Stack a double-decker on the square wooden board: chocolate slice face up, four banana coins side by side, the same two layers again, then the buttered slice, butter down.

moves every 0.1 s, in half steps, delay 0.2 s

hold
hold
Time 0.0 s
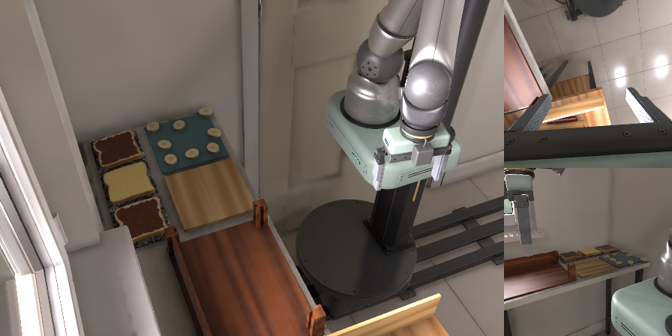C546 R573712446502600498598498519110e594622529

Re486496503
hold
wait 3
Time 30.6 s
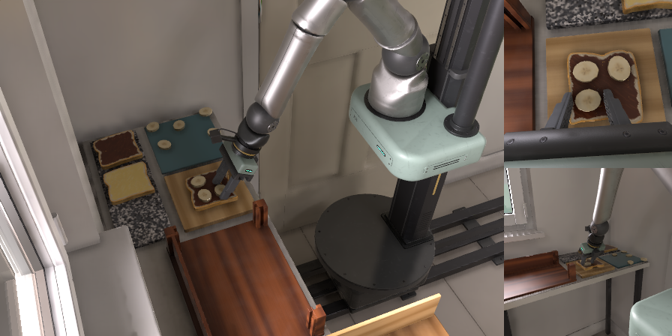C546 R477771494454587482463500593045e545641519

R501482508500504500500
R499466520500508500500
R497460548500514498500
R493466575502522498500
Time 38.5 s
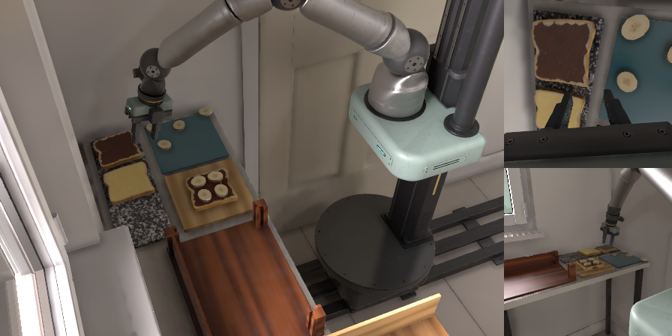C546 R424764533477597490581525552045e516661542

R483506509498510498500
hold
hold
hold
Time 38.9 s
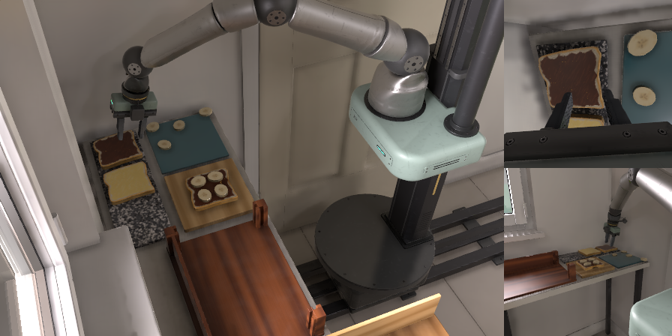C546 R415766538478597491590524536045e510670543

R496512502502500498500
R492524503504500494500
R492532505503500492500
R492532505503500492500
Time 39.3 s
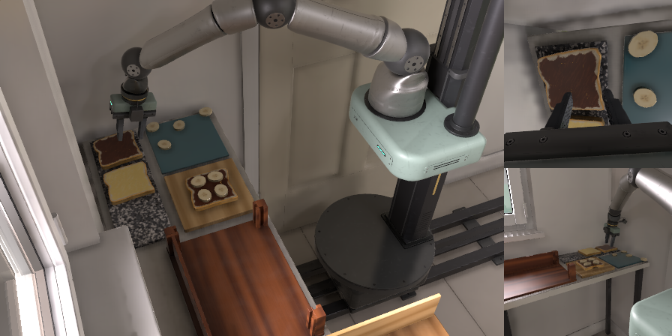C546 R415767538479597491590523536045e509671543

R492530505503500492500
R494528502502500494500
R504516506502500496500
R512506507500500500500
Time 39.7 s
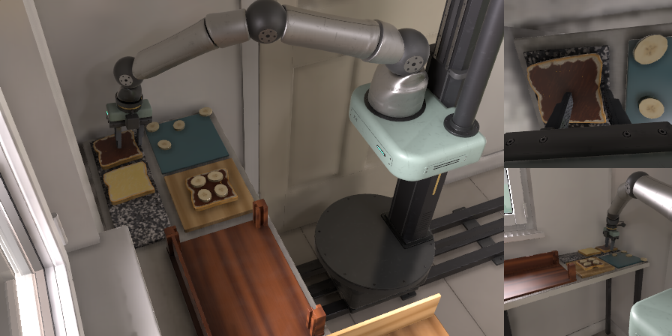C546 R413774539485599494592516537045e506681542

R516502507498500506500
R518504507495500512500
R512504505491500523500
R506506504488500529492
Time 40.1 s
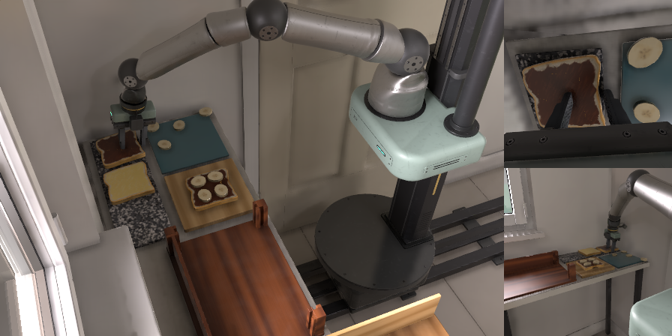C546 R416776540483598493591518537045e506679543

R504504502493500520500
hold
R500500498500500500500
hold
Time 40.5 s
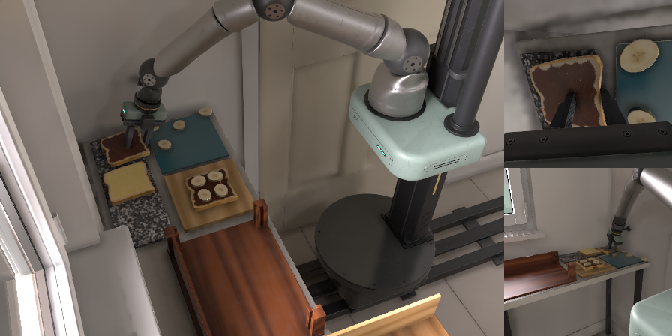C546 R417777541468594487587534535037e510669547

hold
hold
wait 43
R498500500498500502500
R498494500495500512500
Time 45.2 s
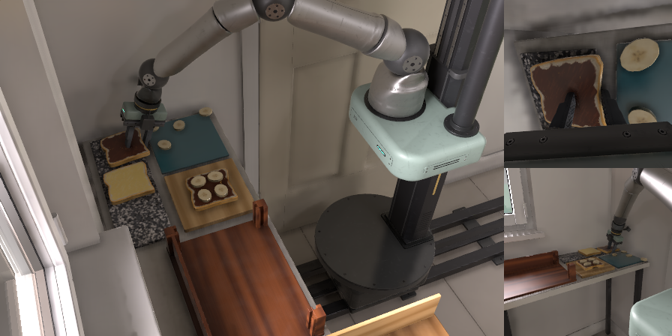C546 R417777541468594487587534535037e510669547

R500488500490500525500
R500486500488500531500
R496486500490500531471
R496490498493500518500
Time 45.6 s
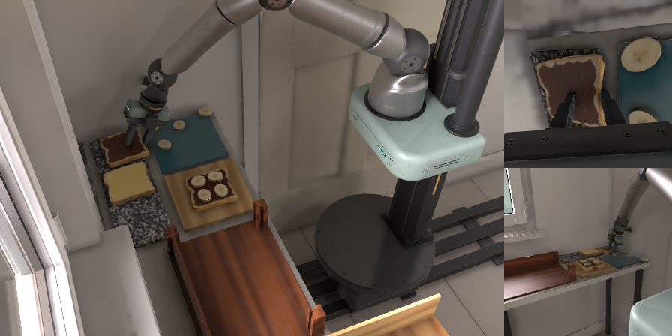C546 R417776541459590483583544533037e511666553

hold
R500500498500500500497
R500500500500500500500
R500500500500500500506
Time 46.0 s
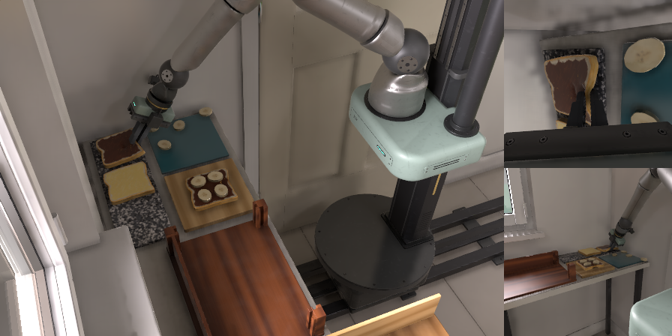C546 R416773540447582479576557531002e513663564

hold
hold
R496482498502500496497
R492460497503500492500
